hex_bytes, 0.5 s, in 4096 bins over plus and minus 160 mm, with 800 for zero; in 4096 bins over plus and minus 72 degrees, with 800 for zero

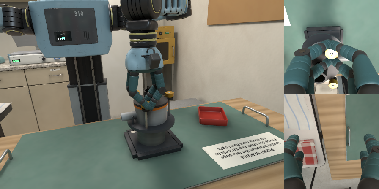R -459 79 423, 0 100 0, 99 0 17, 112, tips 19 -66 131, 19 66 131, -19 66 131, -19 -66 131. L 1 166 419, 0 100 0, -97 0 -24, 0, tips 19 1 129, 19 -7 132, -19 -4 130, -19 4 130. Base. Camera 322, -1 33 94, 100 4 0

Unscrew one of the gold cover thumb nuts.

8008008008008008000008008008008008008008008008008008008008007FF7FF7FA80615AFEA800800800800800800800800800800800800800800800
